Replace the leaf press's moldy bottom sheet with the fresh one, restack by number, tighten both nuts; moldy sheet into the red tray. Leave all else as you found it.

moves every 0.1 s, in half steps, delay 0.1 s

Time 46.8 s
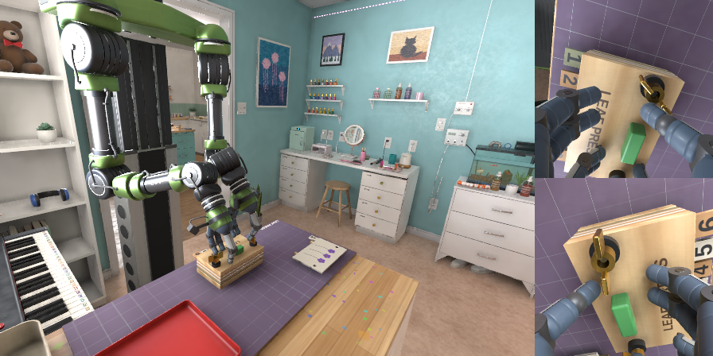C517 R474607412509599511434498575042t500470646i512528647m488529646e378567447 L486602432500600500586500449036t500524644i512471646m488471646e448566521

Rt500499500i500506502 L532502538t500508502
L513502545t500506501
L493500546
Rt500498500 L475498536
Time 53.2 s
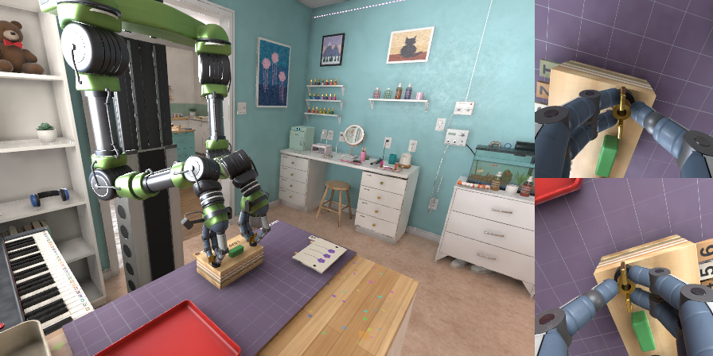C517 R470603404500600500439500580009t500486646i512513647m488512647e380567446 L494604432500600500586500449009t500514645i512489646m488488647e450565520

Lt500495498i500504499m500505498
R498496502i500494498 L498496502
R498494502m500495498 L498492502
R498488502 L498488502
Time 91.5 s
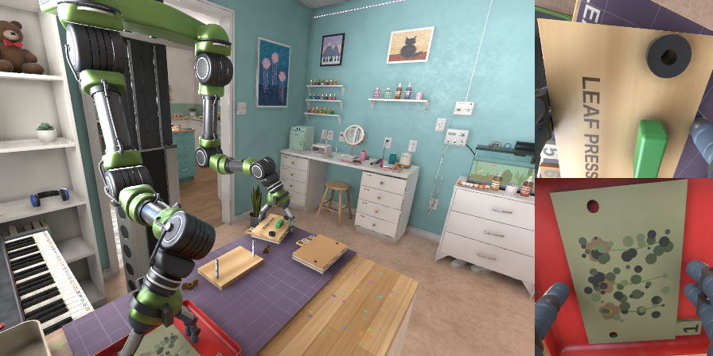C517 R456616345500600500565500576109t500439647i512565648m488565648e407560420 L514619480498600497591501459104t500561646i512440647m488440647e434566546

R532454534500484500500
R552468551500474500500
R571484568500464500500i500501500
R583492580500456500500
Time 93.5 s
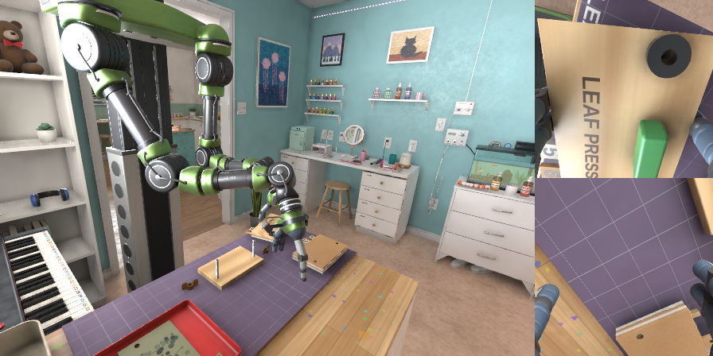C517 R523608410499600500453500588123t500430645i512570646m488570647e429555439 L514619480498600497591501459104t500561646i512440647m488440647e434566546

R584498582502456498500
R576498575500460498500
R558498558500468498500
R539498541500478500500
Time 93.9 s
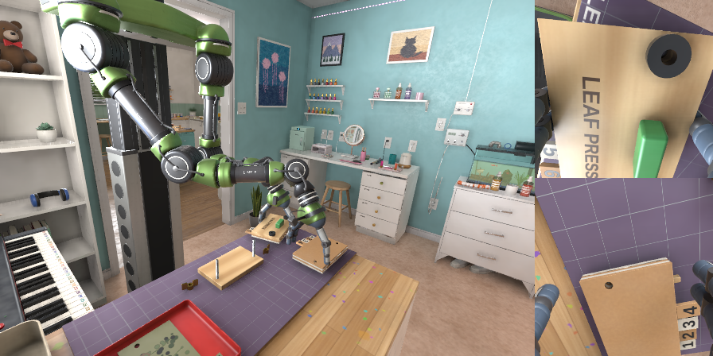C517 R538608425500600500431500572123t500430645i512570646m488570647e439548443 L514619480498600497591501459104t500561646i512440647m488440647e434566546

R517498520
hold
R498498502
hold
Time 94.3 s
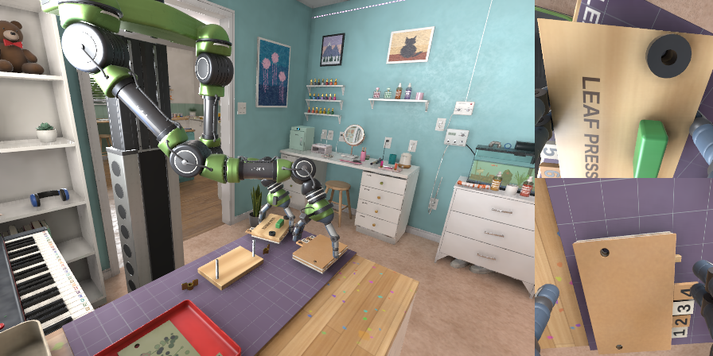C517 R543608431499600500424500565123t500430645i512570646m488570647e443545444 L514619480498600497591501459104t500561646i512440647m488440647e434566546

hold
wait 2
R495498497
hold
hold
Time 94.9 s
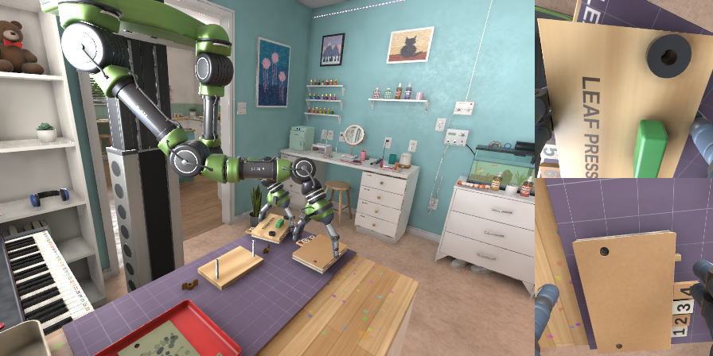C517 R543608431500600500424500565123t500430645i512570646m488570647e443545444 L514619480498600497591501459104t500561646i512440647m488440647e434566546

hold
hold
R496508501
R496520501
R496538501
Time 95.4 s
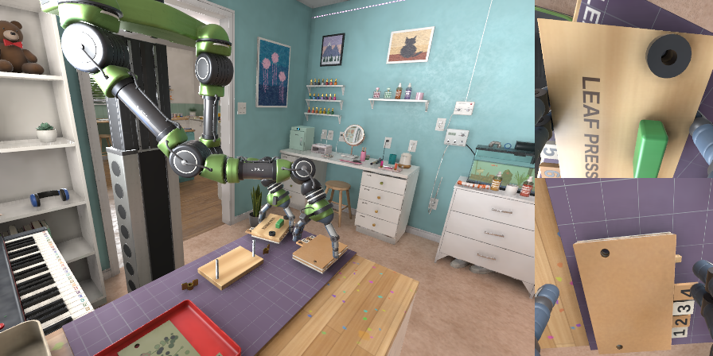C517 R543608430500600500424500565123t500430645i512570646m488570647e443545444 L514619480498600497591501459104t500561646i512440647m488440647e434566546

R496552501
R496554501
R496548501500500498500
R496532501
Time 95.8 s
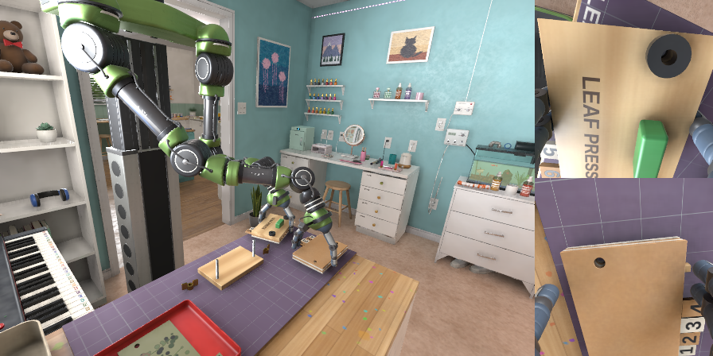C517 R542616430499600500424500565123t500430645i512570646m488570647e444544444 L514619480498600497591501459104t500561646i512440647m488440647e434566546

R496520501
hold
R498502500
hold
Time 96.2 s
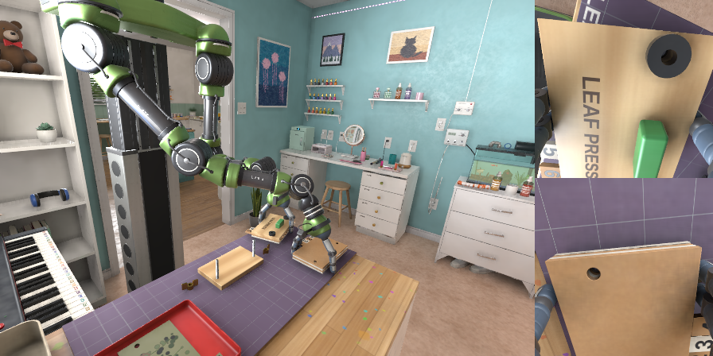C517 R542621430500600500424500565123t500430645i512570646m488570647e445544444 L514619480498600497591501459104t500561646i512440647m488440647e434566546

Rt500504500i500495500m500496500
Rt500505500i500494500m500495500
Rt500505500i500494500
Rt500505500i500494501m500496500
Rt500505500i500494501m500496500
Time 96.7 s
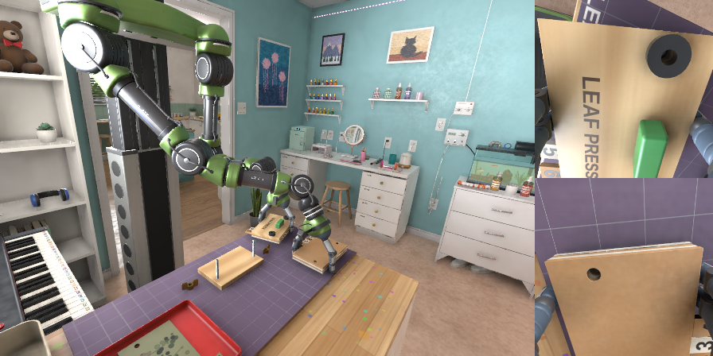C517 R542621430500600500424500565113t500434646i512565646m488565647e445544444 L514619480498600497591501459104t500561646i512440647m488440647e434566546

Rt500505500i500494501m500496500
Rt500499500m500499500
Rt500510502i500492502m500493502
Rt500522502i500484502m500484502
Rt500533500i500477502m500477502
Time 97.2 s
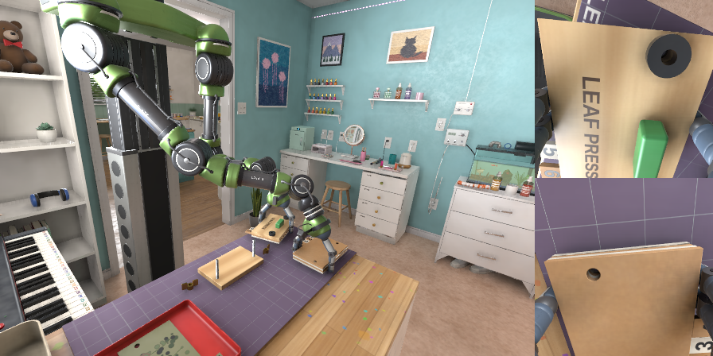C517 R542621430500600500424500565106t500438646i512562647m488562647e445544444 L514619480498600497591501459104t500561646i512440647m488440647e434566546

Ri500476502m500476502
R496496501502500498500i500474501m500475501
R496492499505500495500
R496486499507500495500
R498480498507500493500
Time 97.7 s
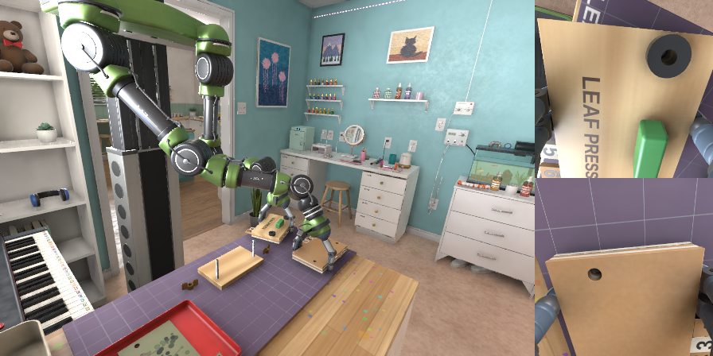C517 R542621430501600501424500565103t500441646i512561647m488562647e444544444 L514619480498600497591501459104t500561646i512440647m488440647e434566546

R498472498
R496468499
R498458500
R498454500
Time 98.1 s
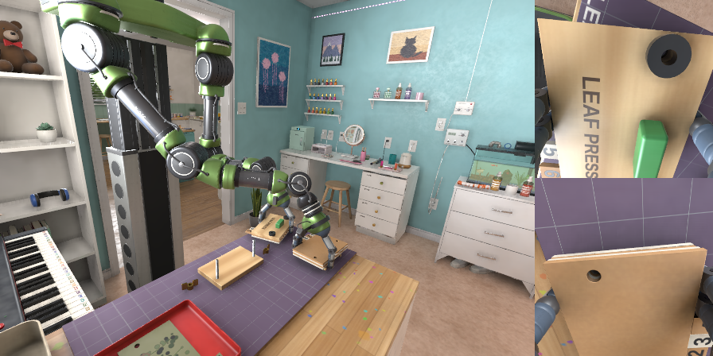C517 R542617430504600504424500565103t500441646i512561647m488561647e441547443 L514619480498600497591501459104t500561646i512440647m488440647e434566546

R498450500
R496450501
R496454501
R496458501
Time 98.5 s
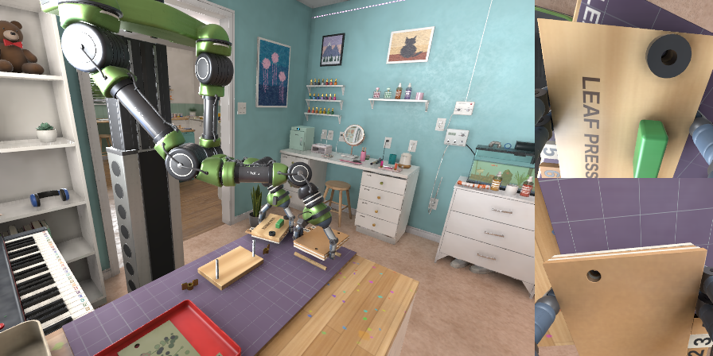C517 R542609430504600504424500565103t500441646i512561647m488561647e440547443 L514619480498600497591501459104t500561646i512440647m488440647e434566546

R498468498
R498476498
hold
hold
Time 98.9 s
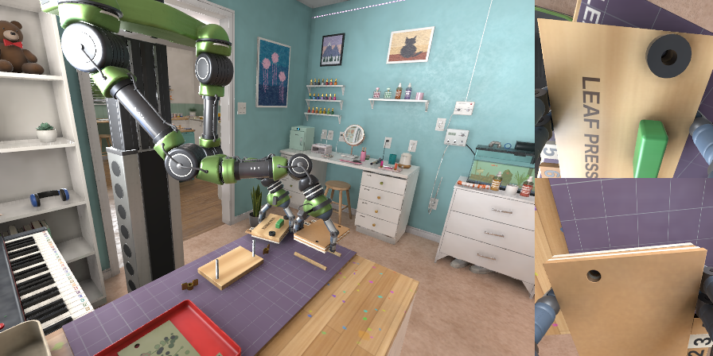C517 R542603430504600504424500565103t500441646i512561647m488561647e440547443 L514619480498600497591501459104t500561646i512440647m488440647e434566546

hold
hold
R493496497
R489496492
R479498479
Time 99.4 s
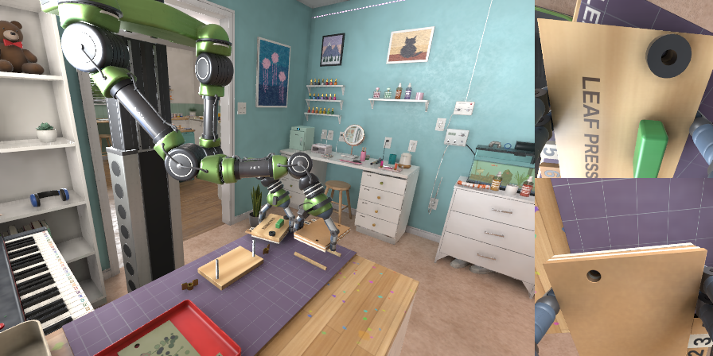C517 R542603430504600504424500565103t500441646i512561647m488561647e440548443 L514619480498600497591501459104t500561646i512440647m488440647e434566546

R469498468
R457498458
R446498450502500500500
R431498444
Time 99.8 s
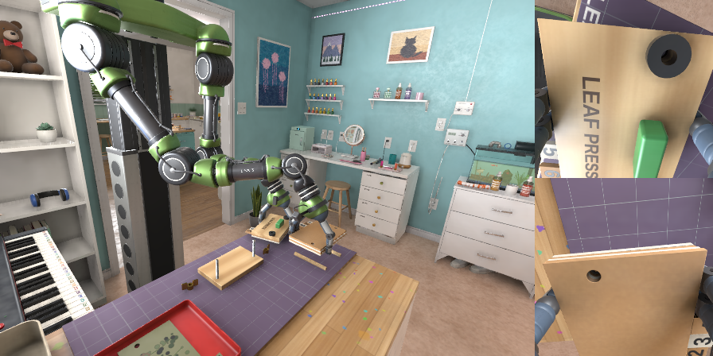C517 R537603424504600504424500565103t500441646i512561647m488561647e436550441 L514619480498600497591501459104t500561646i512440647m488440647e434566546

R419498446502500498500
R404498454
R395498462
R384498471
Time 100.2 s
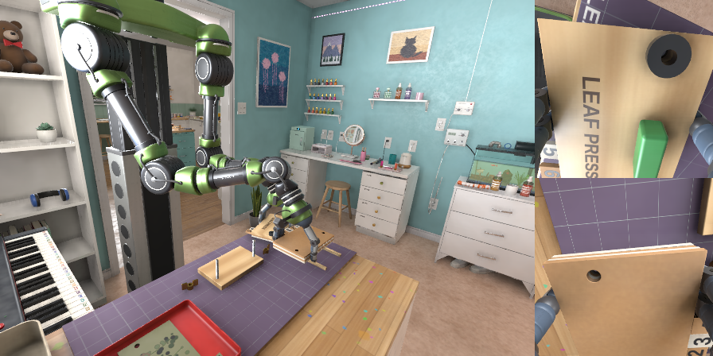C517 R523603415505600505424501565103t500441646i512561647m488561647e424557439 L514619480498600497591501459104t500561646i512440647m488440647e434566546

R375500479502500500500
R370500482
R368498486
R371498488
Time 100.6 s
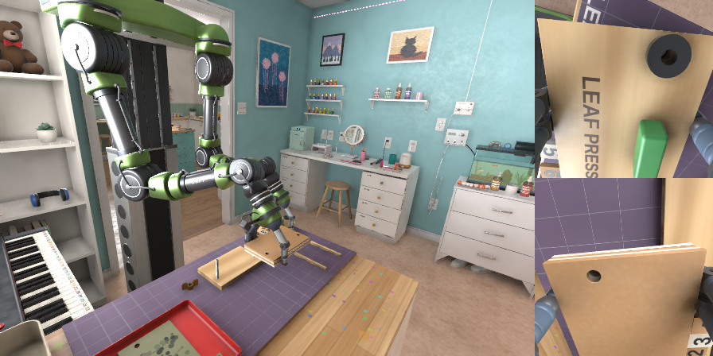C517 R502603410505600505424501565103t500441646i512561647m488561647e406564440 L514619480498600497591501459104t500561646i512440647m488440647e434566546

R375498493502500500500
R387500499
R400498505
R421498510
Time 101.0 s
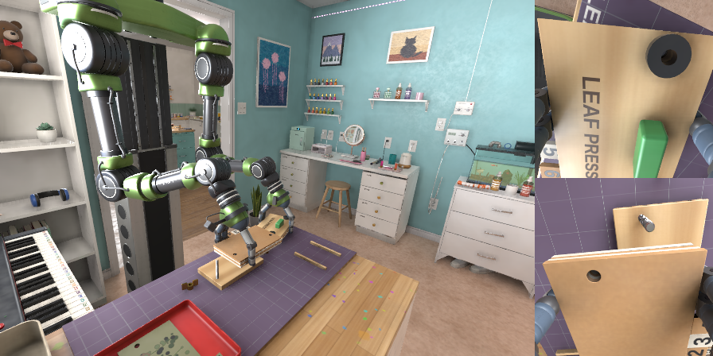C517 R481603409506600506424500565103t500441646i512561647m488561647e387567444 L514619480498600497591501459104t500561646i512440647m488440647e434566546

R439498513
R459500512
R476500512
hold
